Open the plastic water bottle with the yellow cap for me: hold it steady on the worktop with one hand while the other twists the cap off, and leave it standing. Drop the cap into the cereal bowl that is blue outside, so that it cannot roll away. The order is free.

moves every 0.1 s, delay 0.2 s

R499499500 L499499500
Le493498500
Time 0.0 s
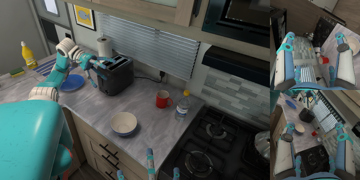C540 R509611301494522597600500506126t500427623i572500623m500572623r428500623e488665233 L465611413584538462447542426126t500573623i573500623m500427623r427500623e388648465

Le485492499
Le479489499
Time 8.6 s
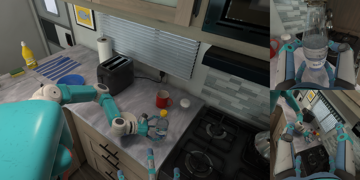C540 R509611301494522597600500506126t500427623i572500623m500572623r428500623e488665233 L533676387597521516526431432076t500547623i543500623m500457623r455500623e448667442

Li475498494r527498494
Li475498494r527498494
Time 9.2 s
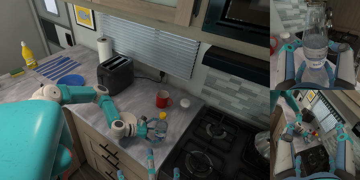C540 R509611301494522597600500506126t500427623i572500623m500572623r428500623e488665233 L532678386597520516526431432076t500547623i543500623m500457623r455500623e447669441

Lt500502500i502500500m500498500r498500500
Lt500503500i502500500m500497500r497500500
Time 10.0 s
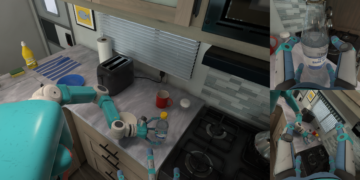C540 R509611301494522597600500506126t500427623i572500623m500572623r428500623e488665233 L532679386597521516526431432115t500566623i563500623m500437623r437500623e447670441

hold
hold
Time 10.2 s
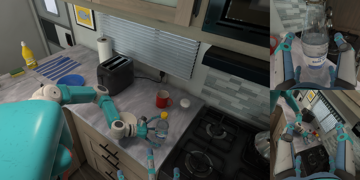C540 R509611301494522597600500506126t500427623i572500623m500572623r428500623e488665233 L532679386597521516526431432126t500571623i573500622m500428623r428500622e447670441

hold
hold
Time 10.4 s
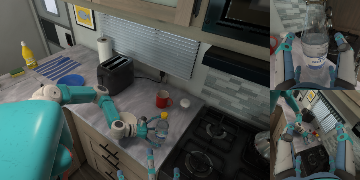C540 R509611301494522597600500506126t500427623i572500623m500572623r428500623e488665233 L532679386597521516526431432126t500571623i572500623m500428623r429500623e447670441

hold
hold
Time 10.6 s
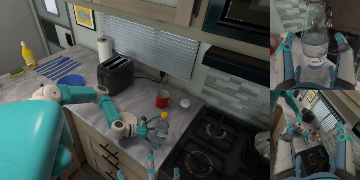C540 R509611301494522597600500506126t500427623i572500623m500572623r428500623e488665233 L532679386597521516526431432126t500571623i572500623m500429623r429500623e447670441

hold
hold
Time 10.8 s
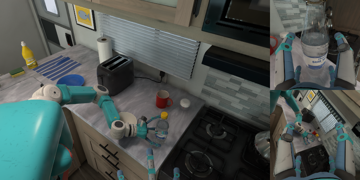C540 R509611301494522597600500506126t500427623i572500623m500572623r428500623e488665233 L532679386597521516526431432126t500571623i572500623m500429623r429500623e447670441

hold
hold
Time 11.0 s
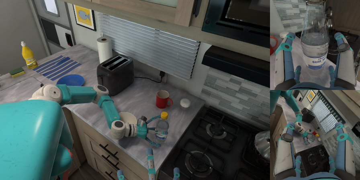C540 R509611301494522597600500506126t500427623i572500623m500572623r428500623e488665233 L532679386597521516526431432126t500571623i572500623m500429623r429500623e447670441

hold
R499500501 L497497499
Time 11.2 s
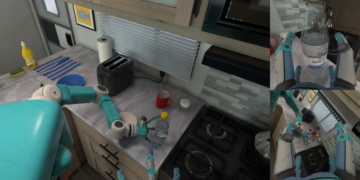C540 R509611301494522597600500506126t500427623i572500623m500572623r428500623e488665233 L532679386597521516526431432126t500571623i572500623m500429623r429500623e447670441

R500507507501502502500 L489488498
R502516514502504505500 L482479498499500501500
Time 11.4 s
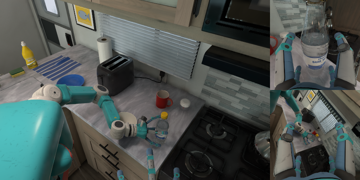C540 R509611301494522597600500506126t500427623i572500623m500572623r428500623e488665233 L532679386597521516526431432126t500571623i572500623m500429623r429500623e447670441

R503524520502505508500 L481476498497499506500
R504529525503506509500 L484477498494499512500
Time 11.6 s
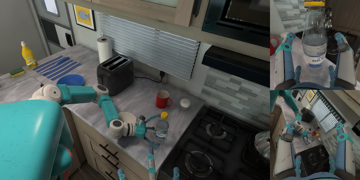C540 R509614303496521598600502504126t500427623i572500623m500572623r428500623e487666233 L529676385596521516526431433126t500571623i571500623m500429623r429500623e446669441

R505532527503507510500 L487478498492499515500
R505533528503508511500e479529517 L489479499492498516500
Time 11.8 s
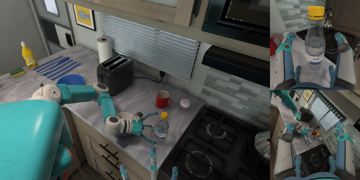C540 R510620308498520598600509500126t500427623i572500623m500572623r428500623e485671235 L525671385595527516531430435126t500571623i571500623m500429623r429500623e447667442

R505534529504508510500e478529520 L490479499492497517500
R505534530504508510500e477526519 L490478498492497517500t500496499i495500500m500505500r505500500e519481494
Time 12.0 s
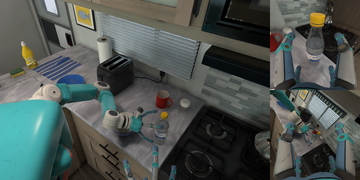C540 R512627314502517598598517495126t500427623i572500623m500572623r428500623e481677238 L523667385591539514539430440126t500571623i571500623m500429623r429500623e449664443

R506533530503508511500e477522519 L491478498493497517500t500488499i487500500m500513500r513500500e520470497
R505532530503507511500e477520520 L493478499493496517500t500489500i488500500m500513500e519461500
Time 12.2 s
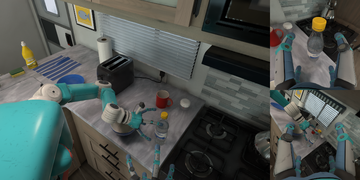C540 R513634320507514599596524490126t500427623i572500623m500572623r428500623e476683242 L521663384585551514549432445126t500571623i571500623m500429623r429500623e453661442

R505533530503507510500e477519521 L494478500493496518500t500490500i488500500m500512500r512500500e517459501
R506533530503508510500 L496477500493495518500t500493500i488500500m500512500r512500500e514459500
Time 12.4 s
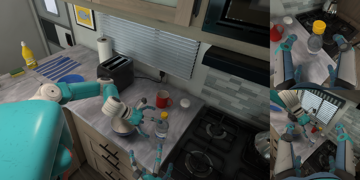C540 R514640325511513599594531486126t500427623i572500623m500572623r428500623e471688246 L519660384580559513557435449119t500566623i566500623m500434623r434500623e457655441

R507532530503508511500 L498477500493495517500i488500500m500512500r512500500e511459498
R507531530504508511500 L499477500494495517500t500495500i495500500m500505500r505500500e508460499
